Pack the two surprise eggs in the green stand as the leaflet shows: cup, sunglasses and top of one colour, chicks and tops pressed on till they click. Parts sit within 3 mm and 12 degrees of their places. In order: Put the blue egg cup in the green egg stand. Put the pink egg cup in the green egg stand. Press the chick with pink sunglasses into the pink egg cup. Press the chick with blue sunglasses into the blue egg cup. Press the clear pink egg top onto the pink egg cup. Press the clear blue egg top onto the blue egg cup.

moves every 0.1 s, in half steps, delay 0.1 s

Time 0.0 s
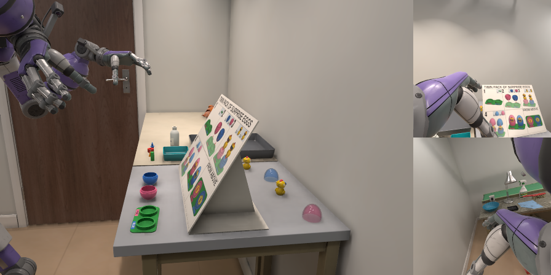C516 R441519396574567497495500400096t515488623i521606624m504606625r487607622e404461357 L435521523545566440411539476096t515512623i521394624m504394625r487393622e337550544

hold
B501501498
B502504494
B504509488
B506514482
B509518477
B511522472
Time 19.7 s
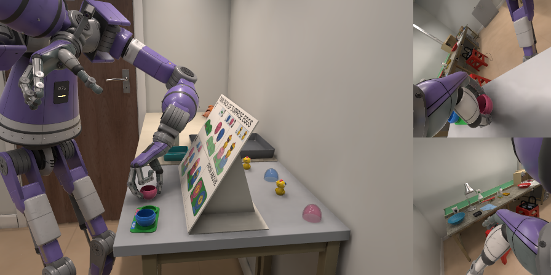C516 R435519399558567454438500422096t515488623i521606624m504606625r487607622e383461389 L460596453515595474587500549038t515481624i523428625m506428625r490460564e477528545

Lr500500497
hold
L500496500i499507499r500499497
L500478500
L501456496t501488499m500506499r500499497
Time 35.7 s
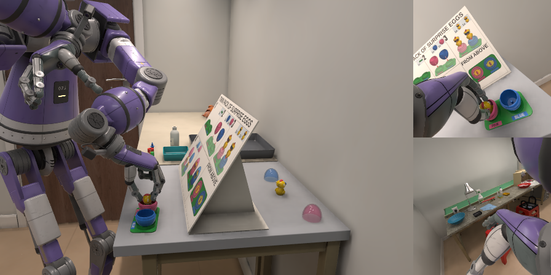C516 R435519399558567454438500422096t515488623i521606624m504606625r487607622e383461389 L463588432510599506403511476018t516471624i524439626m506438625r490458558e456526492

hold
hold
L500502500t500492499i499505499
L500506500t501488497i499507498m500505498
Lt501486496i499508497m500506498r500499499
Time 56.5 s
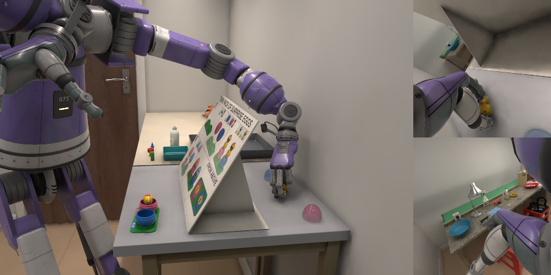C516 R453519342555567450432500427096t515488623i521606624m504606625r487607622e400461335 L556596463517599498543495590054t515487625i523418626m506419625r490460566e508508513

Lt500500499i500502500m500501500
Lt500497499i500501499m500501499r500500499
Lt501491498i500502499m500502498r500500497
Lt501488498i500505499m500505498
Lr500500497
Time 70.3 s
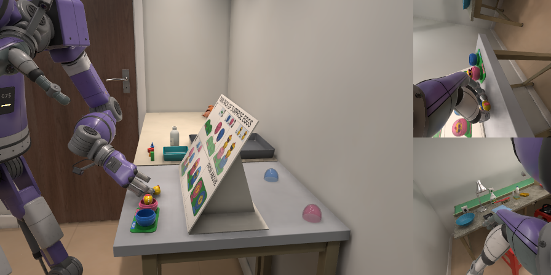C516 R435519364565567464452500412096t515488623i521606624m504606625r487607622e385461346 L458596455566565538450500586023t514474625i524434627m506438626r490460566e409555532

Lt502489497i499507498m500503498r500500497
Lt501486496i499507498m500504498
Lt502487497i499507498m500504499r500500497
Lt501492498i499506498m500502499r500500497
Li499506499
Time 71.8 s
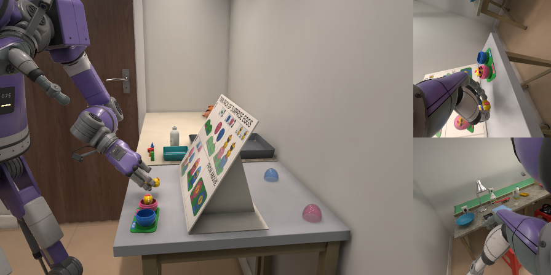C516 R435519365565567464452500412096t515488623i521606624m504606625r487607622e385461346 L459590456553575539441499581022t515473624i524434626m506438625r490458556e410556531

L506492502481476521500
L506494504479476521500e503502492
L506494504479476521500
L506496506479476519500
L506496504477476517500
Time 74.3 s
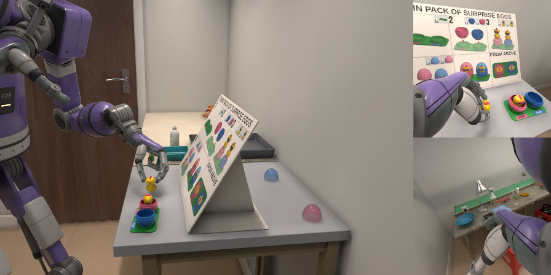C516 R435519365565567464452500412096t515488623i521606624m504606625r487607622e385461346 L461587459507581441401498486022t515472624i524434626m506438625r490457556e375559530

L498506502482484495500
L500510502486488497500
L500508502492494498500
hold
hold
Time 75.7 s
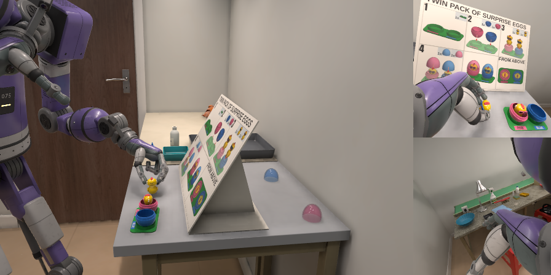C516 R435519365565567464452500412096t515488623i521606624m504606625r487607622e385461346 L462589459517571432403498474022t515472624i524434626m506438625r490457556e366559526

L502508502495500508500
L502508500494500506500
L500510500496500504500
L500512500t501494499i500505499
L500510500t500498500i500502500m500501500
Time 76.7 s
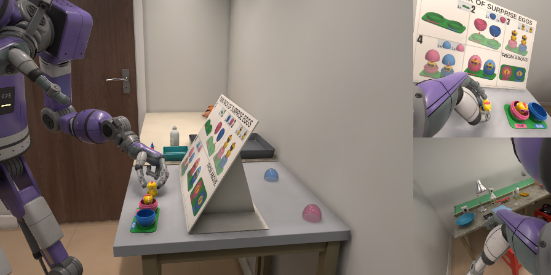C516 R435519365565567464452500412096t515488623i521606624m504606625r487607622e385461346 L462592459513569429404492474025t515474624i524432626m506436625r490457556e368559527

Lt500508500i500492499m500490500r500501505
Lt500506500r500502506
Li500497499r500502506
Lr500501505
hold
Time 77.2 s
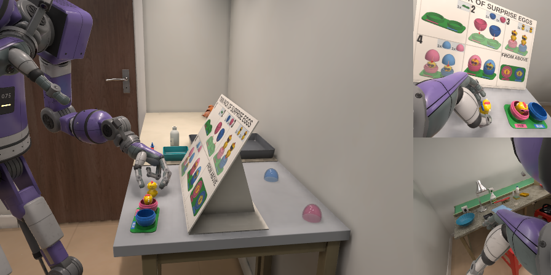C516 R435519365565567464452500412096t515488623i521606624m504606625r487607622e385461346 L462592459513569429404492474042t514482624i524424625m506425626r490459562e368559527

Lr500500502
hold
hold
L500474500500502500500t501502500i500498500m500498500
L500450500502506502500
L502456500510516501500
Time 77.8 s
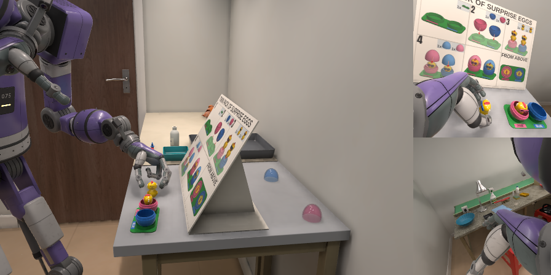C516 R435519364565567464452500412096t515488623i521606624m504606625r487607622e385461346 L462590459513569429404492475043t515482624i524424625m506425626r490460566e368559527

L504480498516526501500
L506492496518532501500
L506494496520534501500
L504494496520534499500e575478543
L504494496520534497500
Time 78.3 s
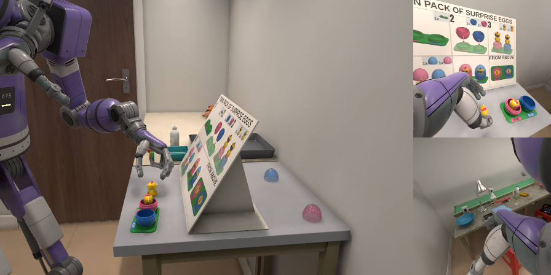C516 R435519365565567464452500412096t515488623i521606624m504606625r487607622e385461346 L462584459497578438400493496046t515484624i524422625m506423626r490460566e383557537

L504496496520534497500
L504498496520534497500
L502498496518532495500
L502496496518534493500
L502498496518534493500
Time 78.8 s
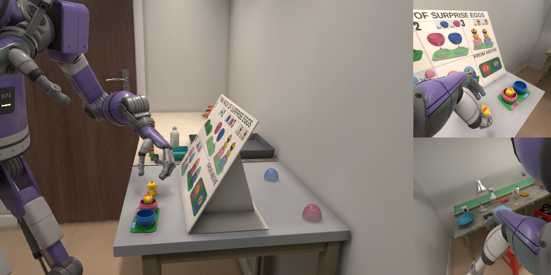C516 R435519364565567464452500412096t515488623i521606624m504606625r487607622e385461346 L462584458484588455403495525046t515484624i524422625m506423626r490460566e400551544

L502498494517534491500
L500498494515532491500
L500498494515532489500
L500498496515532487500
L500498494515534487500
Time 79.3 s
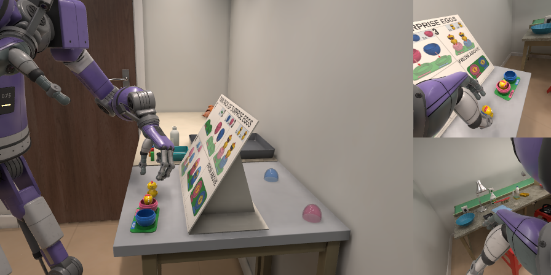C516 R435519364565567464452500412096t515488623i521606624m504606625r487607622e385461346 L462583457481594473413496550046t515484624i524422625m506423626r490460566e411546546

L500498494515534487500
L500498496513534485500
L500498496511532485500
L498500496511532485500
L498500496511530483500
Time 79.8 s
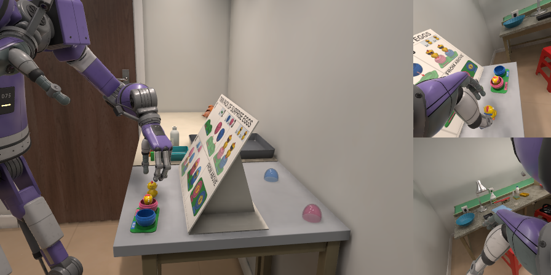C516 R435519364565567464452500412096t515488623i521606624m504606625r487607622e385461346 L463583457488599491432498573046t515484624i524422625m506423626r490460566e418543545

L498500496509530483500
L498498496507528486500
L500498498505522488500
L498500498503518490500
L498500500502514492500
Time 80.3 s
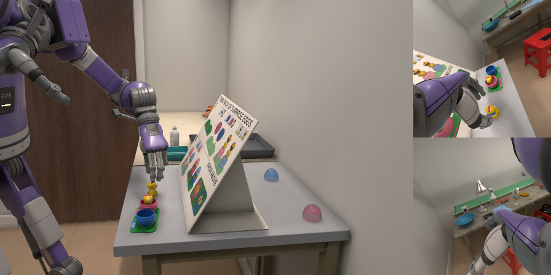C516 R435519365565567464452500412096t515488623i521606624m504606625r487607622e385461346 L463583456503600502455500589046t515484624i524422625m506423626r490460566e422540545

L498500500502508496500
hold
L500500498
hold
L500502500
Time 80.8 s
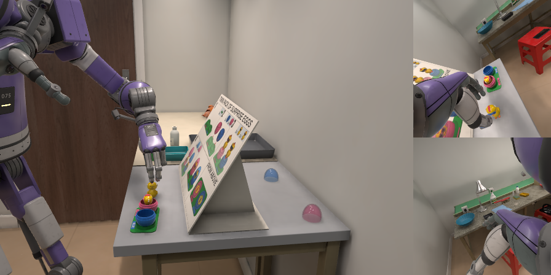C516 R435519364565567464452500412096t515488623i521606624m504606625r487607622e385461346 L462583456506600503461500592046t515484624i524422625m506423626r490460566e422539546

L500516500500502500500
L500530498500504500500
L500534498
L500528500
L498518502
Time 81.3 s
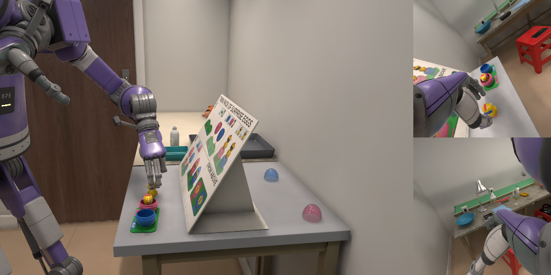C516 R435519364565567464452500412096t515488623i521606624m504606625r487607622e385461346 L462589456506600503463500593046t515484624i524422625m506423626r490460566e422541545

hold
hold
Lt500497500i500502500m500503500
Lt500491500i500508500m500509500
Lt500488500i500511500m500513500
Lt500489500i500511500m500513500
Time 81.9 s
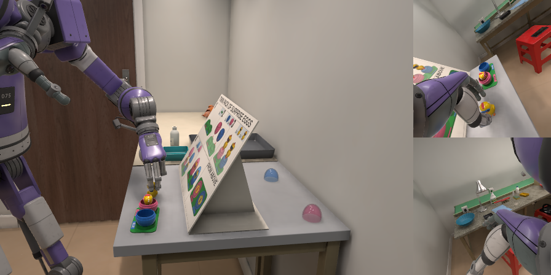C516 R435519364565567464452500412096t515488623i521606624m504606625r487607622e385461346 L462590456506600503463500593041t515481624i524425625m506426626r490460566e421541545

Lt500490500i500511500m500506499
Lt500495500i500504500m500506499
Lt499502500i500505500m500501500
Lt500498499i500501500m500502499
Lt500492497i499502499m500503498r500500498
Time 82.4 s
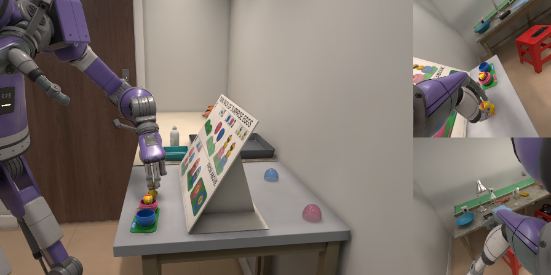C516 R435519365565567464452500412096t515488623i521606624m504606625r487607622e385461346 L462590456506600503463500593020t515472625i524438625m506438626r490460566e421541545

Lt501489497r500500497
Li499503499m500504499
Lt500493499i500505499m500505499r500500497
Lr500500497
hold
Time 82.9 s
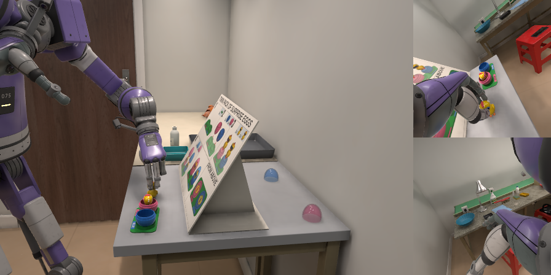C516 R435519365565567464452500412096t515488623i521606624m504606625r487607622e385461346 L462590456506600503463500593017t516469624i524437625m506437625r490460562e421541545

Lt500492498i499503499r500500497
L500496500
L500472500t500493498i499502499m500503498r500499498
L502444498t500495499m500503499
L502422492500494500500r500498500
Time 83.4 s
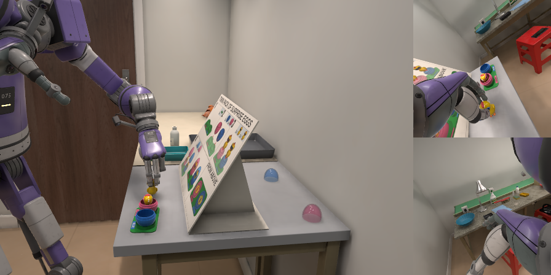C516 R435519365565567464452500412096t515488623i521606624m504606625r487607622e385461346 L462588456506600503463500593017t515470624i524438625m507438626r490460558e421541545

L501416484498484500500
L502434474498474500500t500495499i500502500
L502458466498468500500r500500501
L502478462498464500500
L504484462498462500500
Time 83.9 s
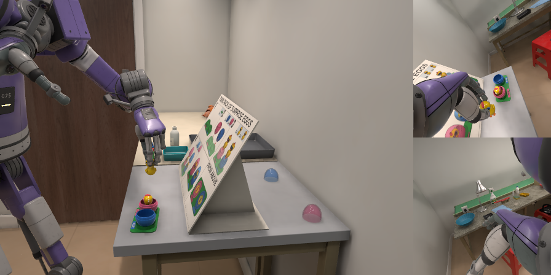C516 R435519364565567464452500412096t515488623i521606624m504606625r487607622e385461346 L463570450506600502445501584018t515470624i524438625m507438626r490458559e426542540

L504488462500464500500
L502494462500464498500t501494498
L502498460498462498500t501495498
L502498462498464498500
L502498464500464498500t500495499
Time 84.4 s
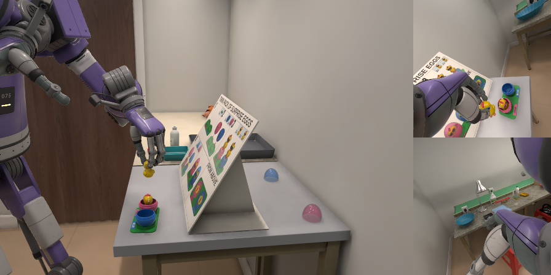C516 R435519364565567464452500412096t515488623i521606624m504606625r487607622e385461346 L463568440505600503420503560017t516470624i524438626m507438626r490458559e426551522

L502500462500464498500
L502502462500464498500
L502500462498464498500
L502500462498464498500
L502502462500464498500
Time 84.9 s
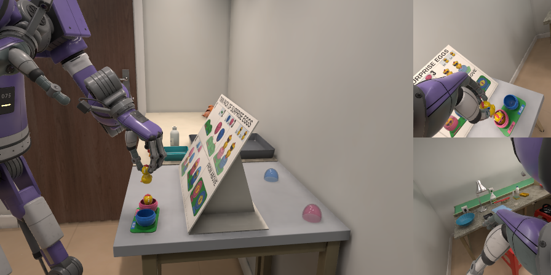C516 R435519365565567464452500412096t515488623i521606624m504606625r487607622e385461346 L464568430505600503405504530017t516470624i524438626m507438626r490458559e425555504

L502504462500464498500
L502506464500464498500e496494438
L502508464500466498500
L502510466500468498500
L502520472500472498500
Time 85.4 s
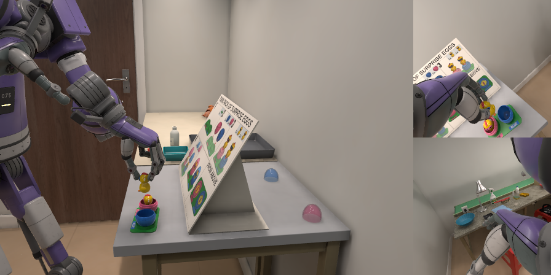C516 R435519365565567464452500412096t515488623i521606624m504606625r487607622e385461346 L464569421505600505400505501017t516470624i524438626m507438626r490458559e423555486

L501530478500478498500
L501540488500488498500
L500542496
L500528500
L500510500498500500500
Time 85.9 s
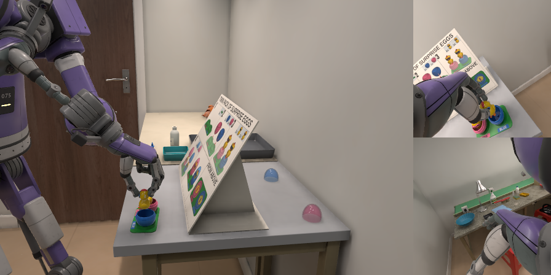C516 R435519365565567464452500412096t515488623i521606624m504606625r487607622e385461346 L465578417506600506401506484017t516470624i524438626m507438626r490458559e419555479

hold
hold
L498514500502502494500t499495499i500503499m499504498
L494528502503502488500
L494532502
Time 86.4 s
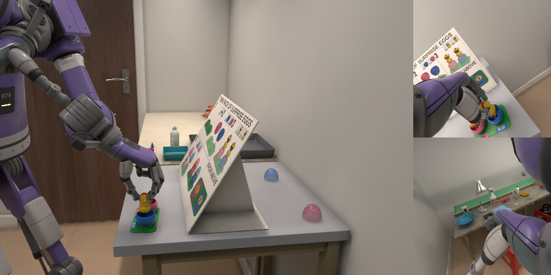C516 R435519364565567464452500412096t515488623i521606624m504606625r487607622e385461346 L465580416507600505401508485017t516470624i524438626m506438626r490458559e418555480

L498528500
L500520500
L502512500
L502508500
L500508500
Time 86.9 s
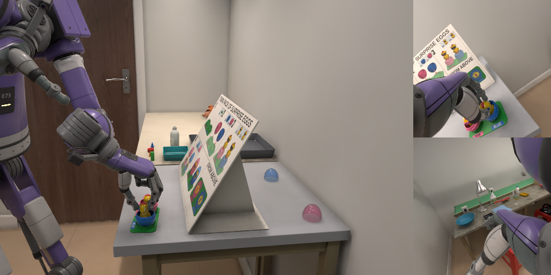C516 R435519364565567464452500412096t515488623i521606624m504606625r487607622e385461346 L464586417511599506402512485017t515470624i524438625m506438625r490458559e416557482

L500508500
L500508500
hold
hold
hold
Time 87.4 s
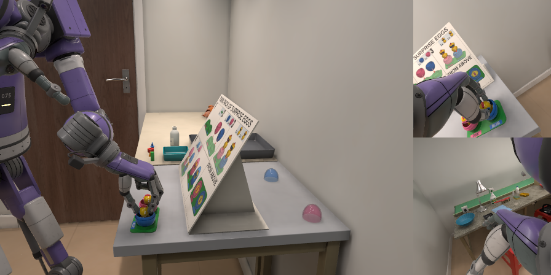C516 R435519364565567464452500412096t515488623i521606624m504606625r487607622e385461346 L464588417511599506402512485017t515470624i524438625m506438625r490458559e416557482

L500502500t500491498i499504499m500505498
L500506500t500486496i499506498m500507497r500500499
Lr500499498
Li499506498
L500496500m500508497r500499498
L500492500
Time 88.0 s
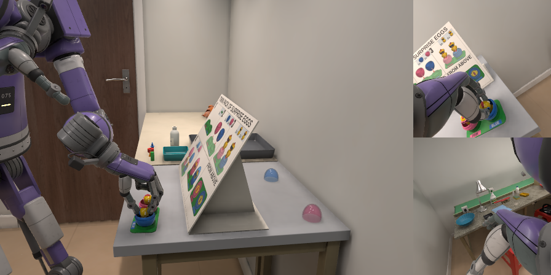C516 R435519365565567464452500412096t515488623i521606624m504606625r487607622e385461346 L464589417511599506402512485016t515469624i524439625m506438625r490457557e415557482

L500490500e508496502
L500490500
hold
hold
hold
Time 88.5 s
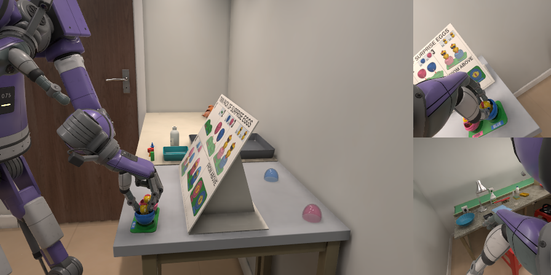C516 R435519364565567464452500412096t515488623i521606624m504606625r487607622e385461346 L464587417511599506402512485016t515469624i524439625m506439625r490457556e417557482

L500502500
L500506500
L500508502
L502506500t501490498i499505499m500506498
L502504500t500497499i500502499m500502499
Lt500501500i500499500m500499500
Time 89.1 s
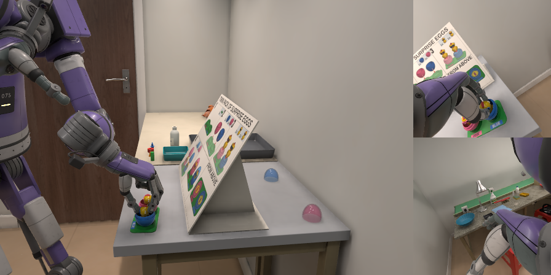C516 R435519365565567464452500412096t515488623i521606624m504606625r487607622e385461346 L465588417511599506402512485016t515470624i524439625m506438625r490457556e416557482

Lt500501500i500498500
Lt500501500i500498500m500498500
hold
Lt500502500i500498500m500498500
L498498500t500507500i500492500m500492500r500501503
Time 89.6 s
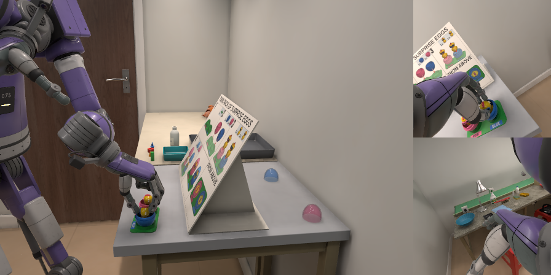C516 R435519365565567464452500412096t515488623i521606624m504606625r487607622e385461346 L465588417511599506402512485020t515472624i524437625m506436626r490457556e416557482

L500494500i500492500m500492500r500502506
L500496500r500503507
Lr500502506
hold
Li499499500r500500502
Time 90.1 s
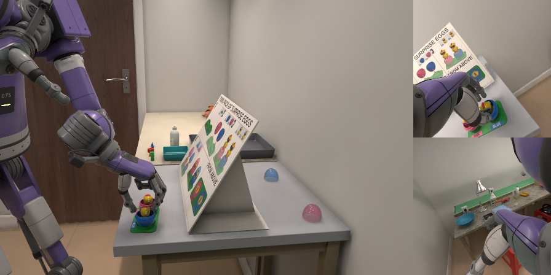C516 R435519365565567464452500412096t515488623i521606624m504606625r487607622e385461346 L464588417511599506402512485035t515478624i524429625m506428626r490460564e416557482

hold
Lr500500501
L500494500
L500468500
L504440500500502500500
L518418503502512502500
L532408506506524504500t500503500i500497500m500497500e554472503
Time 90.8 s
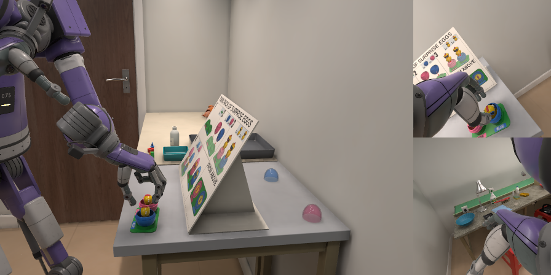C516 R435519364565567464452500412096t515488623i521606624m504606625r487607622e385461346 L465581417511599506402512486036t515479624i523428625m506428626r490460566e418556481

L547404509508532503500t500509500i500492500m500491500
L551412509508536503500t500512500i500489500m500488500
L551420509506536504500
L551422509508536503500
L553420509508536503500e561450512
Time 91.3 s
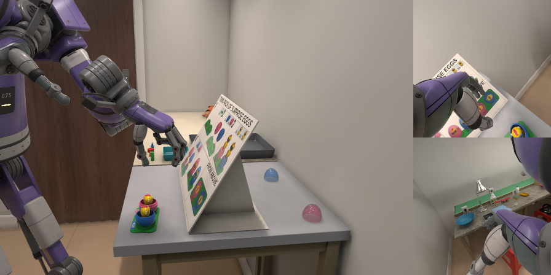C516 R435519365565567464452500412096t515488623i521606624m504606625r487607622e385461346 L476558419510599509401509514057t515489624i523418625m506417626r490460566e432548483

L553424509508536502500e572436526
L551424509508536502500e576424535
L551424511508536502500e562426528
L551424509508536502500e545436517
L551424509506536500500
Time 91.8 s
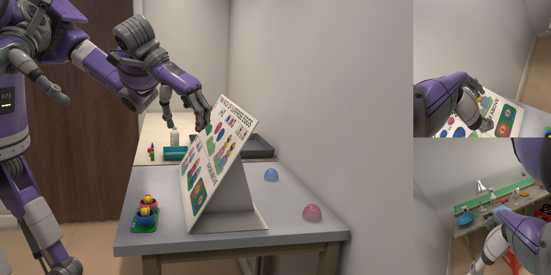C516 R435519365565567464452500412096t515488623i521606624m504606625r487607622e385461346 L490537421512598514412505547060t515491624i523416625m506416626r490460566e450530488

L549426509506536500500
L547428509508534498500
L541436508506532498500
L537444508506528498500
L530454506504522498500
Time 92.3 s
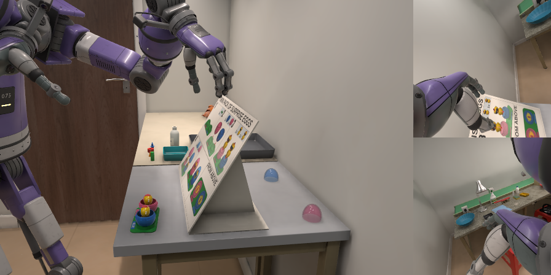C516 R435519365565567464452500412096t515488623i521606624m504606625r487607622e385461346 L502518423518597515431501572060t515491624i523416625m506416626r490460566e458515490

L524464505502516498500
L512480501502508500500
hold
L500500500
hold
